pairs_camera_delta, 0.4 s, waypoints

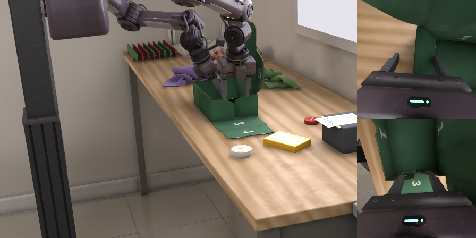R 182 -79 1780, 2 85 52, 97 -13 18, 64. L 142 -107 2013, 46 81 36, 21 29 -93, 86. Base. Camera 585, -7 -95 -31

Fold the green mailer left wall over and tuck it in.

R: position x=-2 y=+14 z=+1 rotation rx=-0.9 ry=-0.1 rz=+0.6 grip=+1 | L: position x=+3 y=+16 z=+6 rotation rx=-0.2 ry=-0.6 rz=+1.9 grip=-56 | base forward=+0 left=+0 turn_left=+0.0
